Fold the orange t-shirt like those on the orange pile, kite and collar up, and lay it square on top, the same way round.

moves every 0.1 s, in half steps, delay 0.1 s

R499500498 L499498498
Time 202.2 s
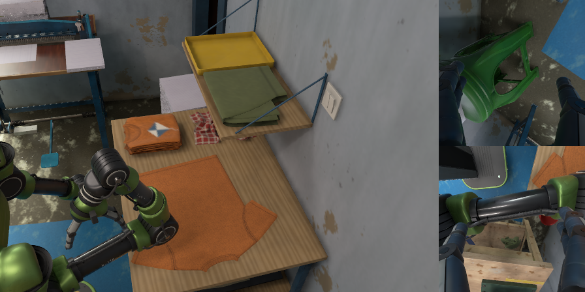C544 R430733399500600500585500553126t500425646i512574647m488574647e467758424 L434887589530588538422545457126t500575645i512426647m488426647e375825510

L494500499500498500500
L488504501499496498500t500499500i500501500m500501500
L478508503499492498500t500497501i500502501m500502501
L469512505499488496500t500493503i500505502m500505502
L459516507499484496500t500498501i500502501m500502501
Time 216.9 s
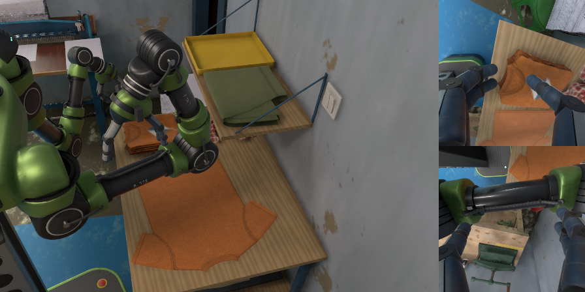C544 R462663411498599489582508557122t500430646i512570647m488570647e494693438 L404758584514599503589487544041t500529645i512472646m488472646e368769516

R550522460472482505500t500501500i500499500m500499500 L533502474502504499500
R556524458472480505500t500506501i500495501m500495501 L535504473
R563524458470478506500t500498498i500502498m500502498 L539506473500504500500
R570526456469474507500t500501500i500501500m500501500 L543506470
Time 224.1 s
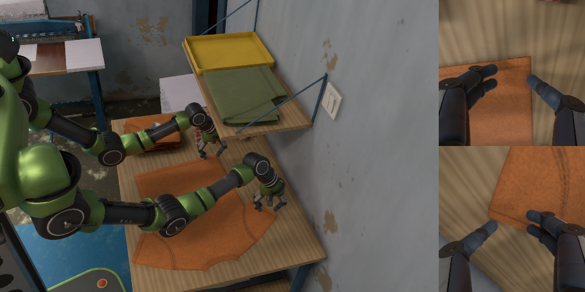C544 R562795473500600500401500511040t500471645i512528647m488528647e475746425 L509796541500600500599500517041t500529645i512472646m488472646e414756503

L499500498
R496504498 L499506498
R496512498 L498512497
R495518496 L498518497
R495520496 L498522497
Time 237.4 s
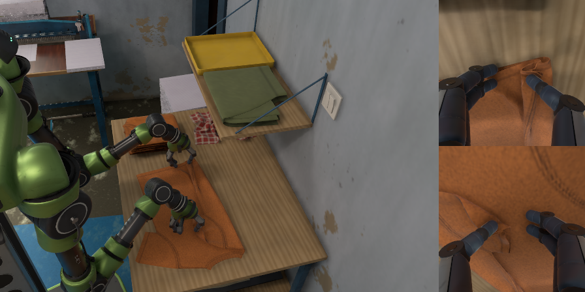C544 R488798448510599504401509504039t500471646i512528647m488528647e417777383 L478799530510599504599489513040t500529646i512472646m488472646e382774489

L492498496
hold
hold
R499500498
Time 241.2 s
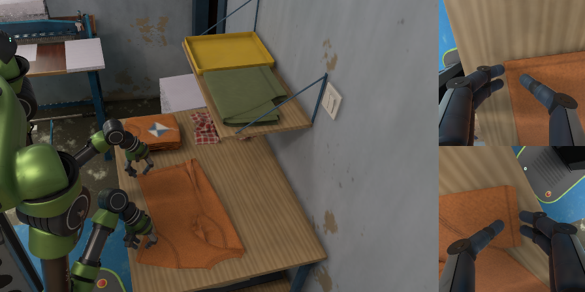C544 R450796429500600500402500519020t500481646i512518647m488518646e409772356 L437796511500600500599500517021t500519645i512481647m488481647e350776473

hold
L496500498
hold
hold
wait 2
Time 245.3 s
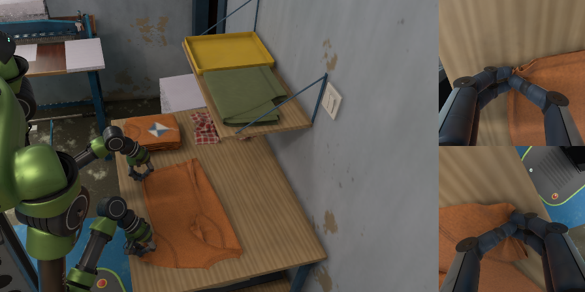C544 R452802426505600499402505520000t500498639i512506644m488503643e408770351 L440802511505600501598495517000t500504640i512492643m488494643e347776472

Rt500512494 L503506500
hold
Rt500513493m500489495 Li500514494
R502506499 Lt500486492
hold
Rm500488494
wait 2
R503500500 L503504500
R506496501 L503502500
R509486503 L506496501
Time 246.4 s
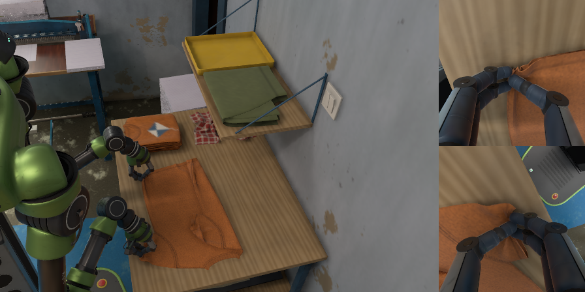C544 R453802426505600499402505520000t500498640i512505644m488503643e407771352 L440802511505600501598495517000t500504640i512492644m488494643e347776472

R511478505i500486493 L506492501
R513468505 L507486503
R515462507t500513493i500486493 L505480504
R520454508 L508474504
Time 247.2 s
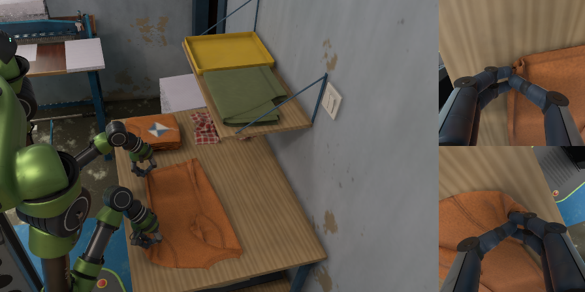C544 R459790429505600499402505520000t500499640i512505644m488502643e409774363 L443796513505600501598495517000t500504640i512492644m488494643e352777475

R538448515 L517472507
R527462511 L512480506
Rm500488494
Rt500514492
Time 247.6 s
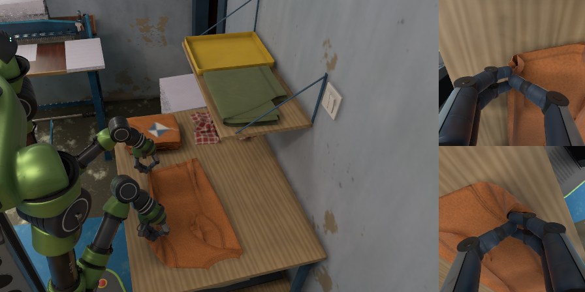C544 R464783431505600498402505520000t500499640i512505644m488502643e411776372 L446792514505600501598495517000t500504640i512492644m488494643e356777477

hold
R499498498
hold
hold
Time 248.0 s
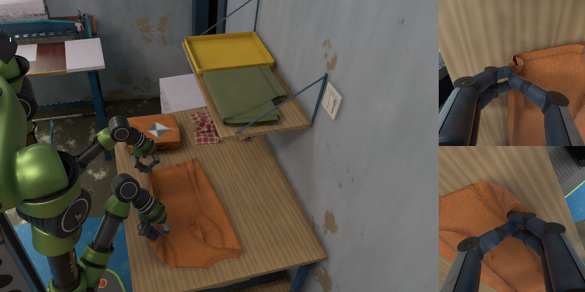C544 R464783431505600498402505520000t500499640i512504644m488502643e412776372 L446792514505600501598495517000t500504640i512492644m488494643e357777477

hold
R512482506t500513493m500487494 L504488499500500503500
R525464512503500500500i500487493 L509476503499500506500
R539450517 L516470506497500507500
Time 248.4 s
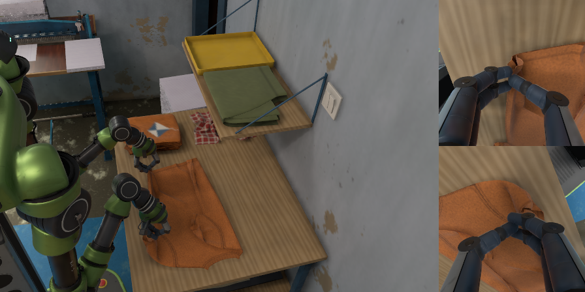C544 R466781432505600499402505520000t500500640i512503644m488502644e413776375 L446791514504600501599496517000t500504640i512492644m488494643e358777478

R545450520t500492506i500502503m500503503 L520472508497500507500
R535464515t500494506m500502503 L516480506
Rt500495504i500503502m500503502
R506492501t500506497i500492497m500492497
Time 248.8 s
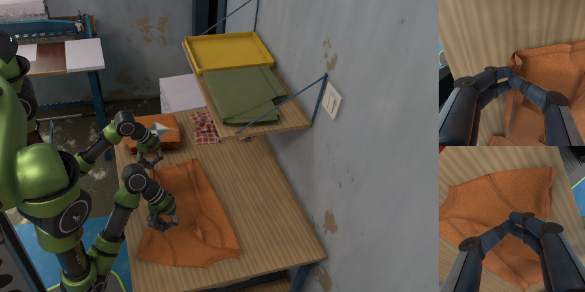C544 R472774435505600499402505520000t500495645i512505647m488505647e418777384 L449788515501600500599499517000t500504640i512492644m488494643e365777480

Rt500516491i500485493m500485493
Rt500509495i500490496m500490496
R499500498t500502500i500497499m500497499
Rt500499501i500500499m500499500
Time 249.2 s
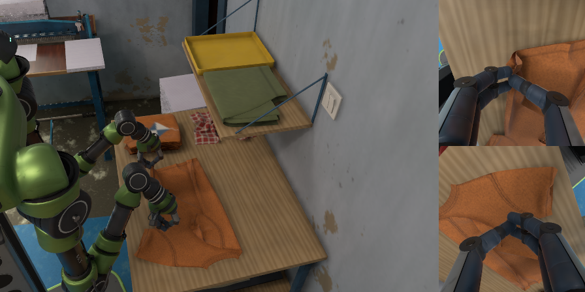C544 R472774435505600499402505520000t500496644i512503646m488503646e418777385 L449787515501600500599499517000t500504640i512492644m488494643e365777481

R496506498500498500500t500495501i500504500m500504500
R489512495500496500500t500494500i500506500m500506500
R485520493501494502500t500487501i500513501m500513501
R480526492501492502500t500493501i500507501m500507501
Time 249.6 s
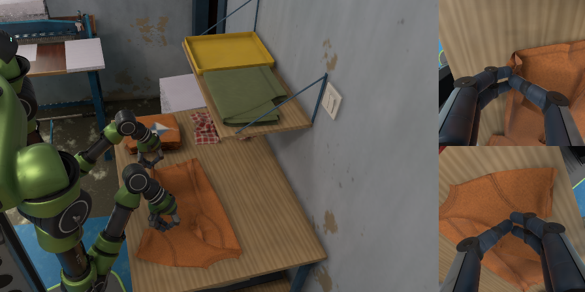C544 R471776434504600500402504518007t500487645i512511647m488511647e417777382 L449787515501600500599499517000t500504640i512492644m488494643e365777481

R478532489500490503500t500490501i500510500m500510500
R475536488500490503500t500495501i500505500m500505500
R474538487501488504500t500493500i500508500m500508500
R472536488501488504500i500505500m500505500
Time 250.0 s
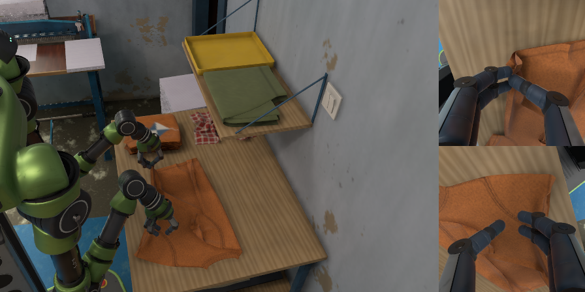C544 R468781433503600500401503513020t500481646i512518647m488518647e413776375 L449787515501600500599499517000t500504640i512492644m488494643e365777481

R472534488501488504500t500495500i500505500m500505500
R473532489500488503500t500497500
R473532489500488503500
R473530489501486502500
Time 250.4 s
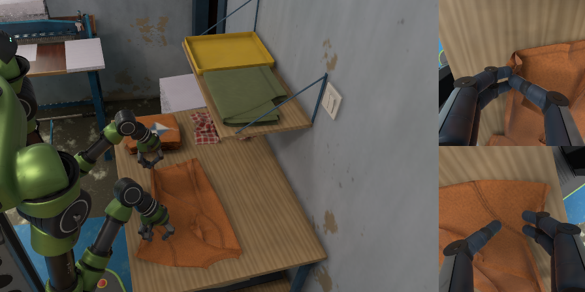C544 R463787431501600499400501505029t500476646i512523647m488522647e409775368 L449787515501600500599499517000t500504640i512492644m488494643e365777481

R472528488501484502500
R472524488501484502500
R472522488501482502500
R473522489500482500500
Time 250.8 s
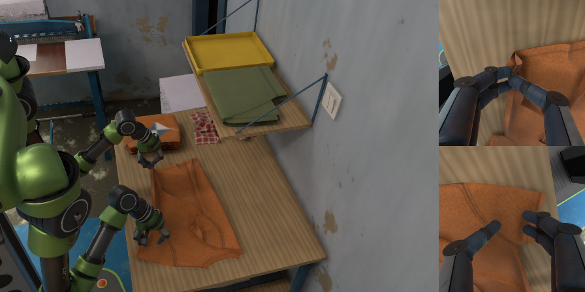C544 R459791429500600500400500498029t500476646i512523647m488523647e405773361 L449787515501600500599499517000t500504640i512492644m488494643e365777481

R473522489500482500500
R473522489500480500500
R476522490502480499500
R479522490502480499500
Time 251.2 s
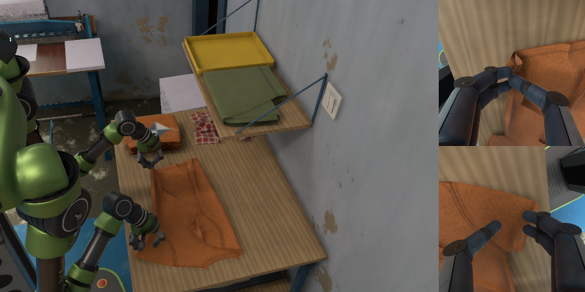C544 R455795427500600500401500486030t500476646i512523647m488523647e403771353 L449787515501600500599499517000t500504640i512492644m488494643e365777481

R483520493500482500500
R485518493500484500500
R489516495500486500500
R492512496500490500500
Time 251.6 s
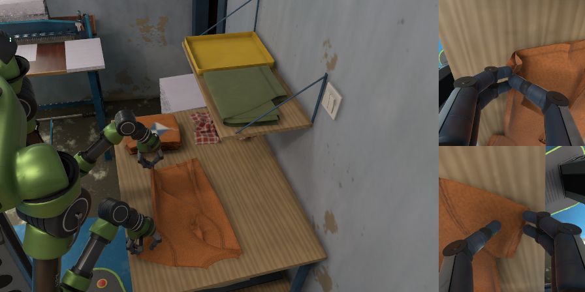C544 R453798426500600500403500478030t500476646i512523647m488523647e401768348 L449787515501600500599499517000t500504640i512492644m488494643e365777481

hold
hold
R497500500
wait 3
R498504501502498499500
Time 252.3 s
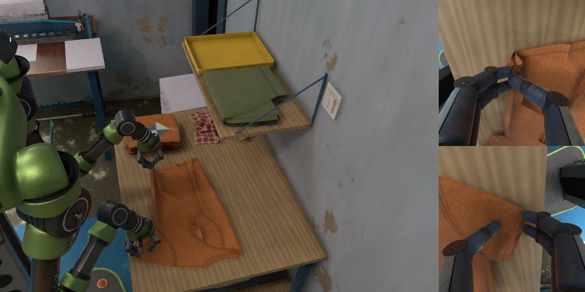C544 R452799426500600500403500475030t500476646i512523647m488523647e401768347 L449787515501600500599499517000t500504640i512492644m488494643e365777481

R498510501
R497512500
R497510500
R497506500
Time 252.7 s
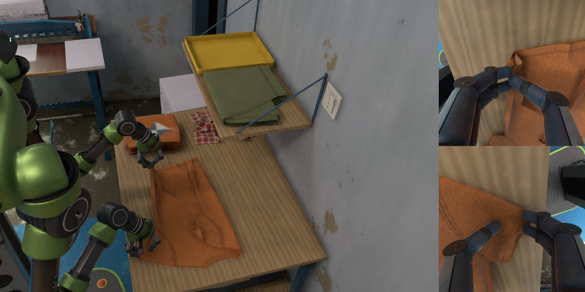C544 R452800426500600500403500474030t500476646i512523647m488523647e400767346 L449787515501600500599499517000t500504640i512492644m488494643e365777481

R499506498
R500506500
R499506498
R497506500
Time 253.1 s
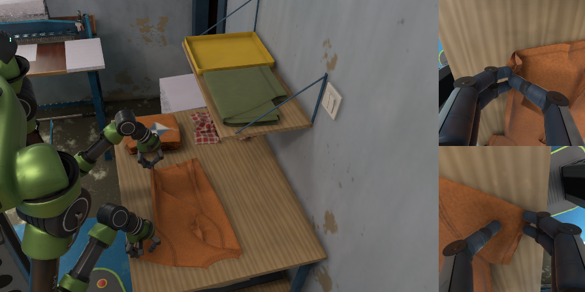C544 R452801426500600501403500474029t500476646i512523646m488522646e400767346 L449787515501600500599499517000t500504640i512492644m488494643e365777481

Rm500501500
hold
R500504500
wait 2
Rt500502500i500499500m500500501
R500504500t500504499i500498500m500499500
R503504500t500508498i500494499m500495499
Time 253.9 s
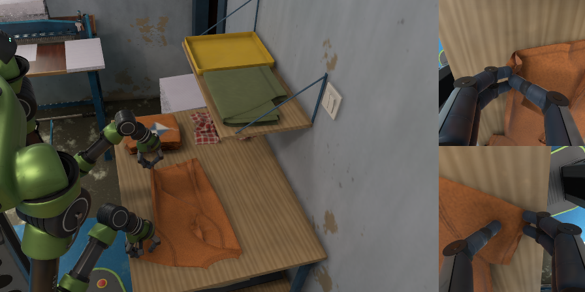C544 R452801426500600501403500474026t500478645i512522646m488522646e400767346 L449787515501600500599499517000t500504640i512492644m488494643e365777481

Rt500515495i500488497m500489497
R506504501t500518493i500485495m500485496
R506502501t500517493i500485495m500485496
R506502501t500510496i500490497
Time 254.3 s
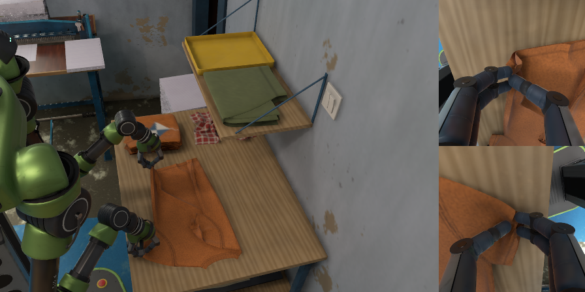C544 R453802427500600500403500474000t500496639i512508642m488508643e400767347 L449787515501600500599499517000t500504640i512492644m488494643e365777481

R506502501t500505499i500494499m500494499
R506502501t500503500i500495499m500496499
R506502501t500511495i500489496m500490496
R506502501t500513493i500487495m500488495
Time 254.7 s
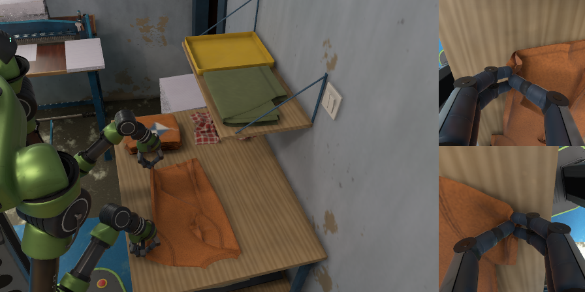C544 R454802427500600501403500474000t500496640i512508643m488507643e399768348 L449787515501600500599499517000t500504640i512492644m488494643e365777481

R506504501t500513493
R506504501m500488495
R506504501t500514493i500487494
hold
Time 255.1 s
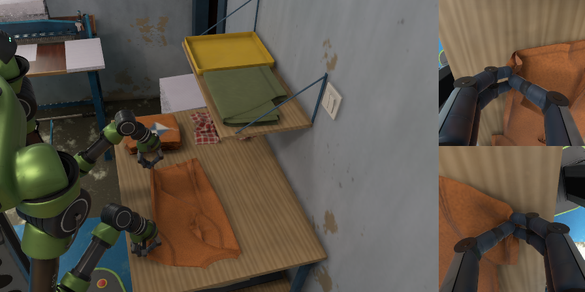C544 R455802427500600501403500474000t500496640i512507643m488507643e399768349 L449787515501600500599499517000t500504640i512492644m488494643e365777481

R503504500
hold
Rm500487495
Ri500486494
hold
hold
Rm500487494
Rt500515492
R500504500
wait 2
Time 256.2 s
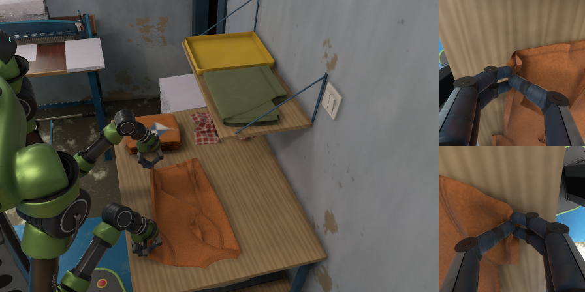C544 R456802427500600501403500475000t500496641i512507644m488507644e399768349 L449787515501600500599499517000t500504640i512492644m488494643e365777481

R502500499500502500500
R503496500500504500500
R506490501500506500500
R506482501498510501500
R507474503498512501500i500485494
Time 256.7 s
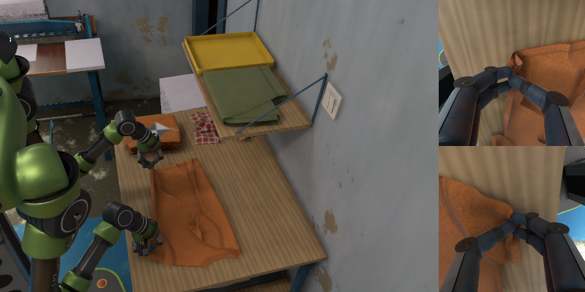C544 R456801427500600500403500477000t500496641i512507644m488507644e400769351 L449787515501600500599499517000t500504640i512492644m488494643e365777481

R511468505500516500500
R515464507500518500500i500485493m500487494
R519460506500520500500t500515492
R523456508500522500500m500487494
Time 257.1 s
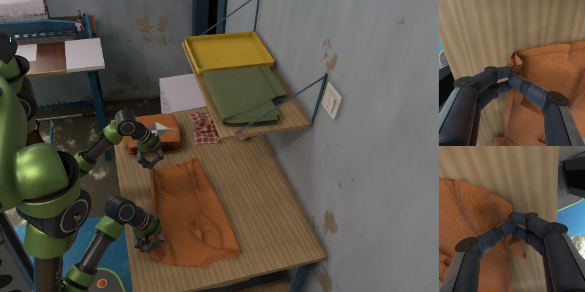C544 R459796428500600500401500486000t500496641i512507644m488506644e402771356 L449787515501600500599499517000t500504640i512492644m488494643e365777481

R526454509500522500500 L500498500
R528452509497524500500
R530454511498524501500
R532454512498524501500i500485493 L500498500
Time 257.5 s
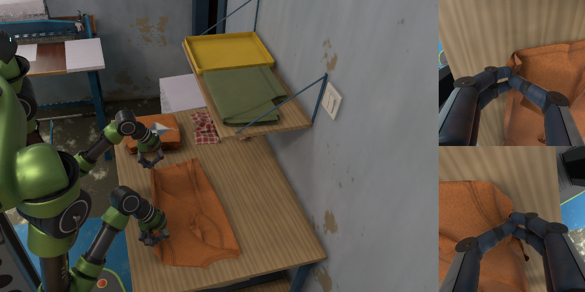C544 R464788430500600500400500501000t500496641i512507644m488506644e407775366 L449787515501600500599499517000t500504640i512492644m488494643e365777481

R534456513500522500500
R536456514 L500496500498500501500
R539458514m500486494 L503494500
R540460516499504498500 L506492501500500503500
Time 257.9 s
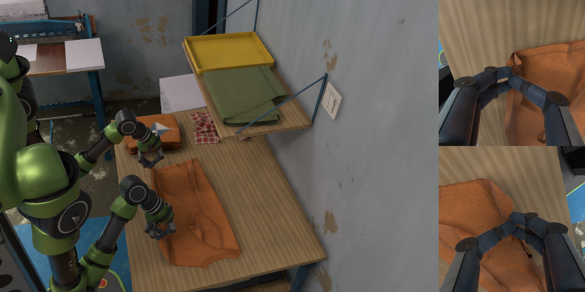C544 R469782432499600500400499509000t500496641i512507645m488506644e413777377 L450787515501600499599499517000t500504640i512492644m488494643e366777481

R542462515t500516491 L507492503500500503500
R543464516 L509490503500500503500
R545466515 L513488505498500504500
R545470515 L516488506499502506500
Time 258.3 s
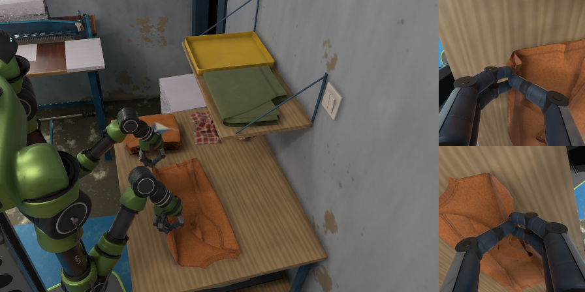C544 R477775435500600499400500510000t500496641i512507645m488505644e419777386 L452785516499600498599502517000t500504640i512492644m488494643e369777483

R545472515 L517488507497502507500m500512495
R546478517 L520490508497502507500
R546482517500500500500 L521492510497500507500
R546490517500500503500 L522496511497500507500t500485492i500514494
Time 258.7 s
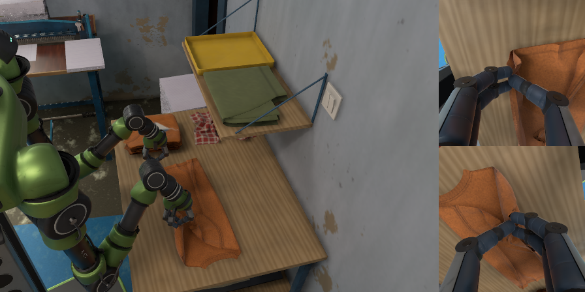C544 R485772438500600499400500510000t500496641i512507645m488505644e426776393 L455784518495600497599506516000t500504641i512492644m488494644e375776485

R546496517501500504500 L521498510497500507500
R547504516500500507500 L521502510497502507500m500512494
R547510516500502507500 L523504508497502507500
R547516516500502507500 L523508508i500515493
